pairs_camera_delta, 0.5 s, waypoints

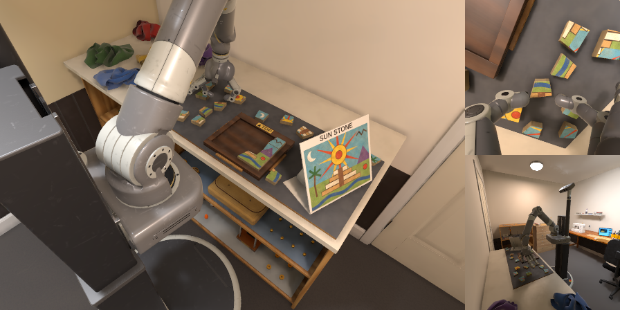R -56 -232 1151, -7 66 75, -97 -22 10, 42, tips 0 -34 158, 30 124 157, 0 31 160, -30 122 160. Base. Camera 1570, 3 -67 -74

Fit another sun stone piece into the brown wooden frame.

position x=-1 y=+27 z=+31 rotation rx=+0.0 ry=-0.3 rz=-0.4 grip=-9 thumb thumb_x=+0 thumb_y=+6 thumb_z=+0 index index_x=+0 index_y=+1 index_z=+0 middle middle_x=+0 middle_y=-5 middle_z=+0 ring ring_x=+0 ring_y=+3 ring_z=-3 | base forward=+0 left=+0 turn_left=+0.0
